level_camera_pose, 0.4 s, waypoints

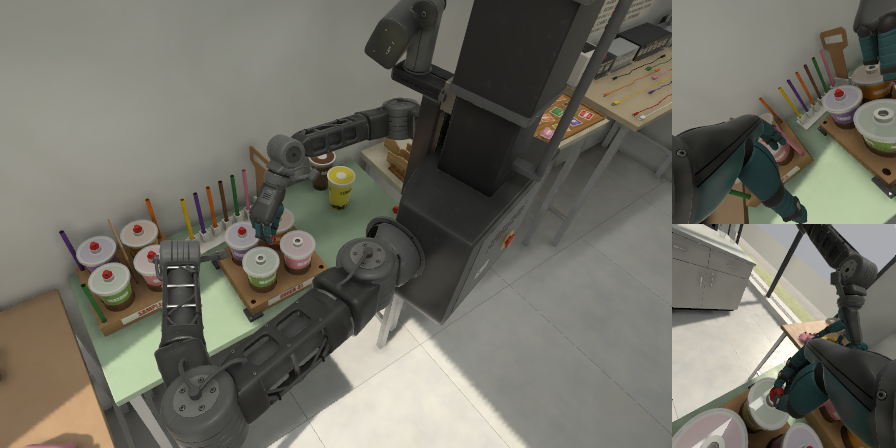R -116 925 789, -1 100 -5, -45 -5 -89, 4, tips 15 35 124, 24 57 126, 6 52 124, -10 43 56. L -297 928 657, 0 100 0, 48 0 -88, 89, tips 14 5 124, 24 -98 126, 6 -99 125, -10 -40 66. Base. Camera 1151, 4 74 67, 100 -6 0
R471731447499600495455495411004t500500500i500500500m500500500r500500500 L426732414500600500548500412089t500500500i500500500m500500500r500500500 B500500500

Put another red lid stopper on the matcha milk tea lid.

R464738443497600495455495411000t502509497i498492497m500497499 Lr500499499
